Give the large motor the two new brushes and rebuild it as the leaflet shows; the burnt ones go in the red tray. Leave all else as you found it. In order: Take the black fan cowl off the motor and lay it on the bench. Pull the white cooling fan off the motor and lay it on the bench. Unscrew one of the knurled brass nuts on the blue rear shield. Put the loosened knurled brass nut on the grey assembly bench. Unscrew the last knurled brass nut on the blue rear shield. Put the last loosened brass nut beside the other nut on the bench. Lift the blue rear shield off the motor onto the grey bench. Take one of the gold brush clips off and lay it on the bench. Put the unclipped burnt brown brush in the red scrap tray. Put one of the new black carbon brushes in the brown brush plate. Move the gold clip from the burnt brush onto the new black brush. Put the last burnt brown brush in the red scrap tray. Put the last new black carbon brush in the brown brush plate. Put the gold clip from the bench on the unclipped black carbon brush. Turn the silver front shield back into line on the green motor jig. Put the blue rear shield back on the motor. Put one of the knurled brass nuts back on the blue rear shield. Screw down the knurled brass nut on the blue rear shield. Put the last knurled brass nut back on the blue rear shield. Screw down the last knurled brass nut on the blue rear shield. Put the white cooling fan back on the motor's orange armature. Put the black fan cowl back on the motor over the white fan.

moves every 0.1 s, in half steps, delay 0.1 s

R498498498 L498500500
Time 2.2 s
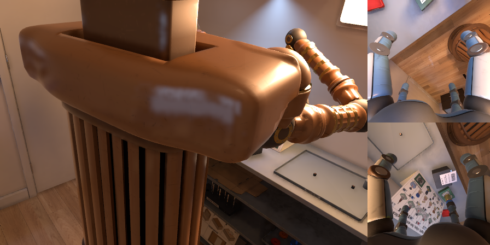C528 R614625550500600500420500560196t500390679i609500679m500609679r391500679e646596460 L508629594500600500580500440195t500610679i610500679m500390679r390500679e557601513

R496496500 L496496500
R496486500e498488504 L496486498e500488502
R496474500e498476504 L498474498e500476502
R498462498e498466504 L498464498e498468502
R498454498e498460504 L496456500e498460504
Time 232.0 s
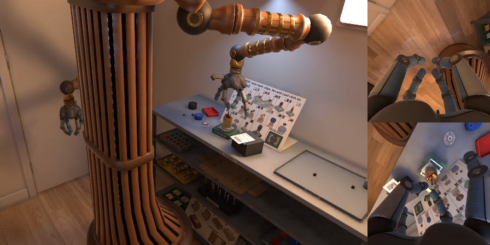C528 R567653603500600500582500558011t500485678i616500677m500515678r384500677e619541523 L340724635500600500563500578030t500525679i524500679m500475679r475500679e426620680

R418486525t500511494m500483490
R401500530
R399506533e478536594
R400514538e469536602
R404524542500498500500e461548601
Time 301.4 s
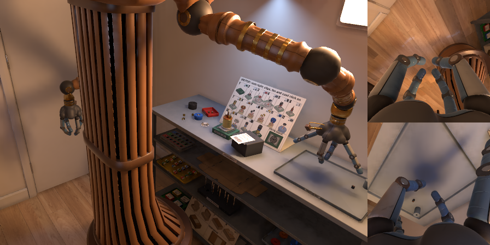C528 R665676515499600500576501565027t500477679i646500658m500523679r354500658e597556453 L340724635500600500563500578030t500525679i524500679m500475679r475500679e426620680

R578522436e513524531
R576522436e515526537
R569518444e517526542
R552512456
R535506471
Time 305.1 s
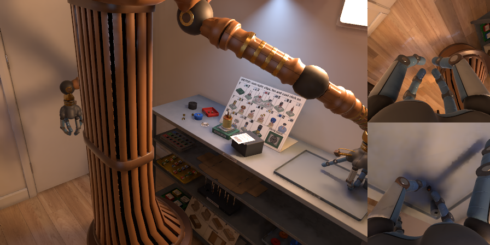C528 R691694496500600499583501556026t500477679i646500658m500523679r354500658e602574471 L340724635500600500563500578030t500525679i524500679m500475679r475500679e426619680

Rt500505500m500495500
Rt500505500m500495500
Rt500505500m500495500
Rt500505500m500495500
Rt500505500m500495500
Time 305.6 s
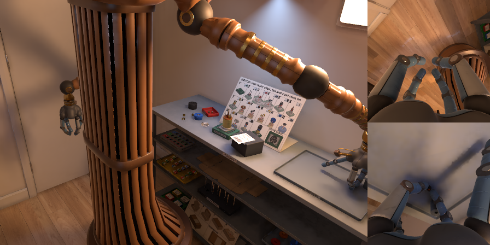C528 R691694496500600499583501556011t500486679i646500658m500516679r354500658e602574471 L340724635500600500563500578030t500525679i524500679m500475679r475500679e426619680

Rt500505500m500495500
Rt500502499m500497498
Rt500505496i498500502m500491494r504500503
Rt500509494i493500506m500486491r508500506
Rt500510494i492500507m500485491r508500506
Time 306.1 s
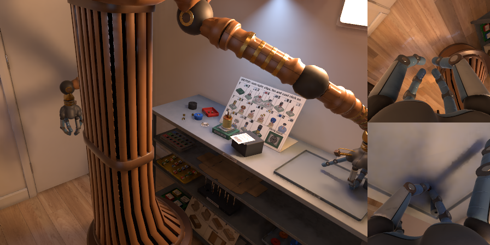C528 R691694496500600499583501556004t500489679i646500658m500513679r355500659e602574471 L340724635500600500563500578030t500525679i524500679m500475679r475500679e426619680

Ri492500506r508500506
Ri492500506r508500506
Ri492500506r508500505
Ri492500505r508500505
R498494500i493500504r508500505
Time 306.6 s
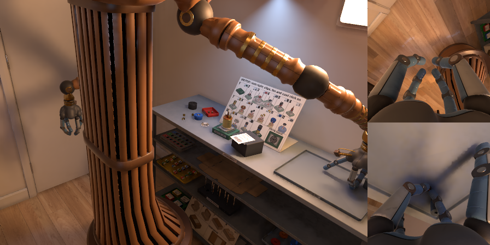C528 R691694496500600499583501556003t500490679i634500668m500512678r368500668e602574471 L340724635500600500563500578030t500525679i524500679m500475679r475500679e426619680

R498486500r508500504e504488498
R496476502i494500503r508500504e503480490
R494460501i493500504r507500504e500474480
R489448507i493500504e498466474
R472450524i495500503r504500502e493464465
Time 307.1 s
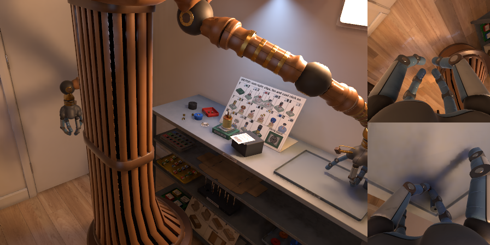C528 R691689496500600499583500556003t500490679i623500674m500512678r380500675e603570468 L340724635500600500563500578030t500525679i524500679m500475679r475500679e426620680

R450460542e491466463
R431466556e487466461
R422466566e493466469
R418468569502500502500e490470473
R418468571e494476481
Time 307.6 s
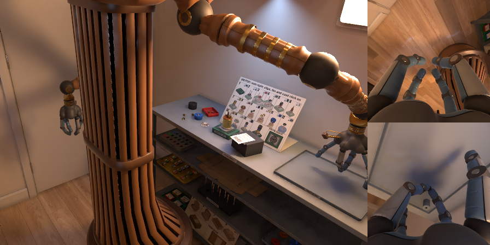C528 R677678508501600499583500556003t500490679i618500677m500512678r384500677e600559457 L340724635500600500563500578030t500525679i524500679m500475679r475500679e426619680

R418468571e499478490
R416468571e501478494
R418466569e504476498
R418466569e508480505
R418468571e511486513
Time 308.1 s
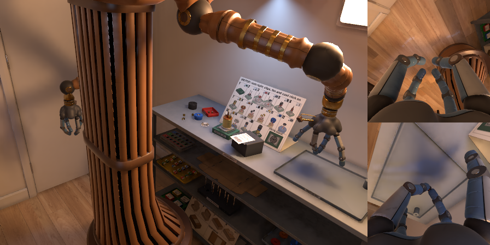C528 R655670527501600499583500556003t500490679i618500677m500512678r384500677e599552453 L340724635500600500563500578030t500525679i524500679m500475679r475500679e426619680

R418468571e513488517
R418468571e514494521
R418468569e516492523
R418468569e518494528
R418470569e521498536
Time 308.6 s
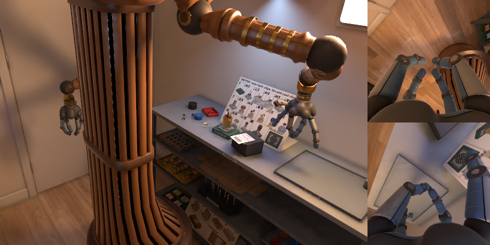C528 R633661547500600500583500556003t500490679i618500677m500512678r384500677e602548457 L340724635500600500563500578030t500525679i524500679m500475679r475500679e426619680

R418472569e522504542
R418474569e524506548
R418478569e525506554
R418480571
R416482571
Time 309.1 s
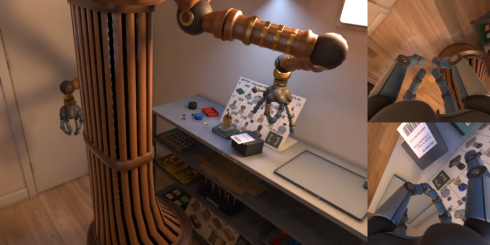C528 R611654567500600500583500556003t500490679i618500677m500512678r384500677e608548469 L340724635500600500563500578030t500525679i524500679m500475679r475500679e426619680

R416484571e524522574
R416486571e523520582
R416488571500498500500e521522588
R416492571e518522594
R416496569502498502500e512524597
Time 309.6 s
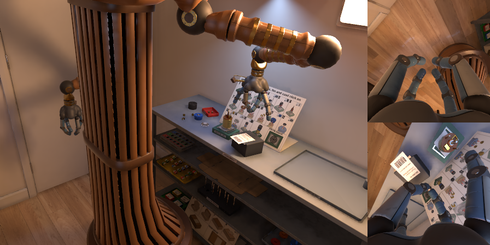C528 R589650587500600499583500556003t500490679i618500677m500512678r384500677e615554490 L340724635500600500563500578030t500525679i524500679m500475679r475500679e426619680

R418498567
R424498564
R442498547500498500500
R459498531
R479498514e500500526
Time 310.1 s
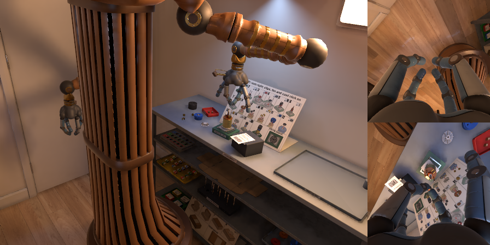C528 R568650605500600499582501557003t500490679i618500677m500512678r384500677e617561515 L340724635500600500563500578030t500525679i524500679m500475679r475500679e426620680

hold
Rt500510494i501500499m500487493
hold
hold
Ri498500500m500486492
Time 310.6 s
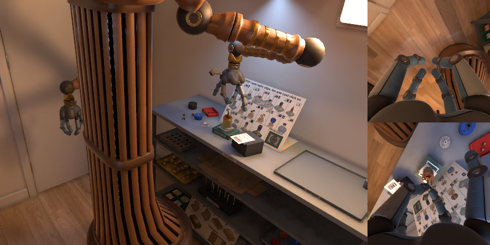C528 R566649607500600500582501558003t500490678i618500676m500512679r384500677e617561518 L340724635500600500563500578030t500525679i524500679m500475679r475500679e426620680

R500500498
R500500496
hold
R500500496
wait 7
R498518502
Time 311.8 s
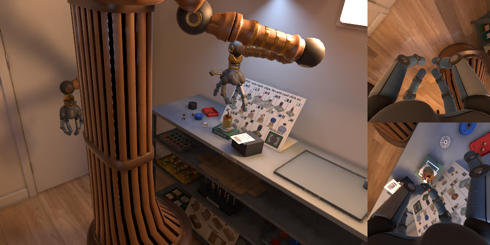C528 R566650607500600500582501558003t500490678i616500676m500512679r384500677e617561518 L340724635500600500563500578030t500525679i524500679m500475679r475500679e426619680

R495542508
R496560506
R498566502
R498554498e492526503
R500534496
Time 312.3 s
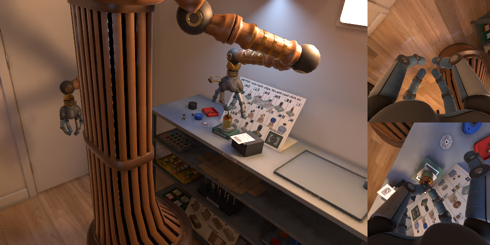C528 R565662608499600499582501558003t500490678i616500676m500512679r384500677e614568520 L340724635500600500563500578030t500525679i524500679m500475679r475500679e426619680

R500516496
hold
hold
R500504496
Rt500510494i499500501m500483490
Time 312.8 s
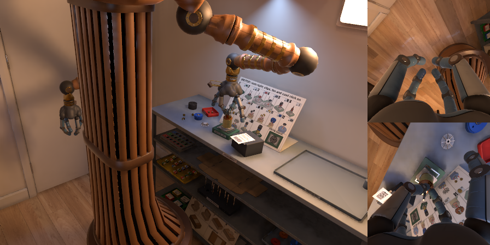C528 R565666609500600500582501558003t500490678i616500676m500512679r384500677e614570520 L340724635500600500563500578030t500525679i524500679m500475679r475500679e426619680

R500506496t500511493m500482489
R500510496
hold
R499506494m499482489
R499502494
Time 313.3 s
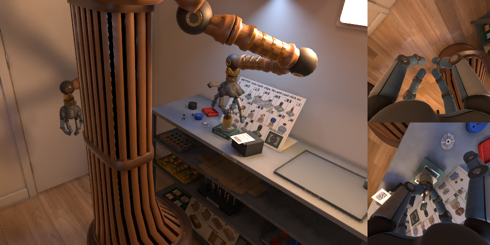C528 R565667609500600499582501558000t500491677i615500677m501511678r384500677e614571520 L340724635500600500563500578030t500525679i524500679m500475679r475500679e426619680

R497500494
R497500494
R497500494
R498502496
R502502498
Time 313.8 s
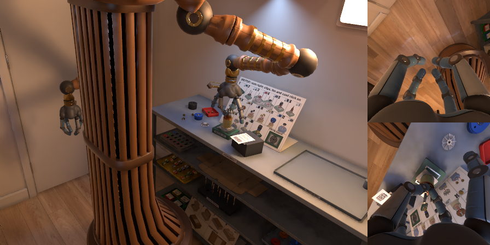C528 R564668608500600500582500558000t500491677i615500677m501511678r384500677e613571520 L340724635500600500563500578030t500525679i524500679m500475679r475500679e426619680

R502504498
R502504498
Rt500512493m497483489
hold
hold
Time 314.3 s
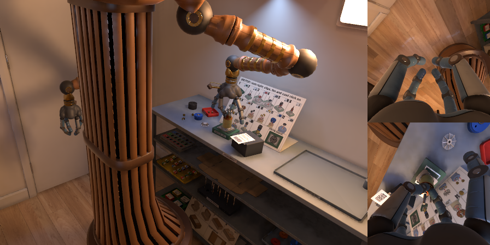C528 R565669608500600500582501558002t500490678i615500677m501512678r384500677e613572520 L340724635500600500563500578030t500525679i524500679m500475679r475500679e426619680

R500498496
Rt500509495m498487492
R500498498t500503498m499495497
Rt500499500m500501500
Rt500499500
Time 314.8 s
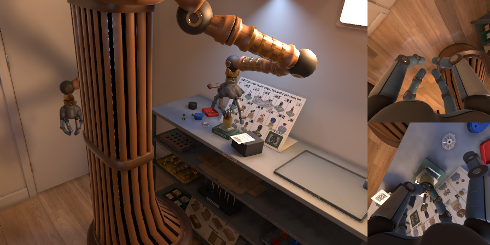C528 R565669608500600500582501558003t500490678i615500677m501512678r384500677e613572520 L340724635500600500563500578030t500525679i524500679m500475679r475500679e426619680

Rt500498500m500501500
Rt500498499m500502499
Rt500494500i506500497m500506500r494500498
Rt500491500i517500491m500509500r483500491
Rt500492501i517500491m499507501r480500488
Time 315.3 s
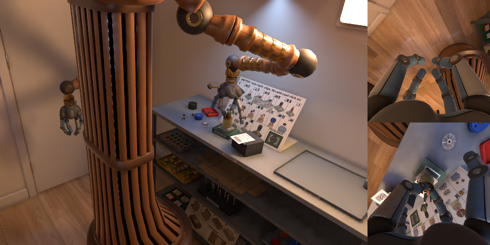C528 R565669608500600500582501558011t500485678i616500677m501516678r383500676e613572520 L340724635500600500563500578030t500525679i524500679m500475679r475500679e426619680

Ri516500490r484500489
Ri514500489r486500490
Ri512500491r491500493
Ri508500493r494500495
hold
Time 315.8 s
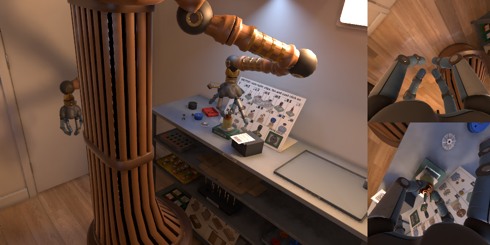C528 R565669608500600500582501558025t500477679i642500661m500522679r356500659e613572520 L340724635500600500563500578030t500525679i524500679m500475679r475500679e426619680

Rr495500496
R500496496i501500499
R500488496r497500497
R500478498
R498472498
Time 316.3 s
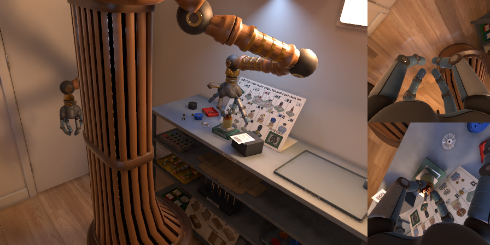C528 R565667608500600500582501558025t500477679i645500658m500522679r354500658e613571520 L340724635500600500563500578030t500525679i524500679m500475679r475500679e426619680

R498468498e508478503
R498454498
R496440500t500497500m500503500
R481446508
R462464519m500503500
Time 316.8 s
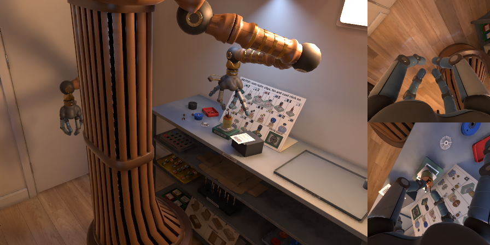C528 R564656608500600500582500558027t500477679i645500658m500523679r354500658e615565520 L340724635500600500563500578030t500525679i524500679m500475679r475500679e426619680

R439484531e492506566
R422500542e485516585
R414518547e476528592
R414532545500498500500
R418546539502496500500
